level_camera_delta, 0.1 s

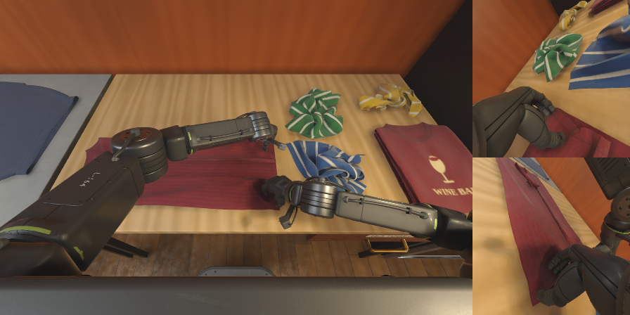R 110 574 234, 0 100 0, -56 0 83, 37, tips 12 15 105, 18 64 106, 4 64 106, -11 64 102, -23 66 92. L 116 574 442, 1 100 0, -48 0 -88, 37, tips 12 -15 105, 17 -64 105, 3 -65 105, -11 -65 102, -24 -66 92. Base. Head 0 56. Camera 1370, 0 83 56, 100 0 0

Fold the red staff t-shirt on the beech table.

R500502500500500500501t500501500i500500500m500501500r500499500l501500500 L500502500500500500501t501501499i500501500m500500500r500501500l500501500 B500500500
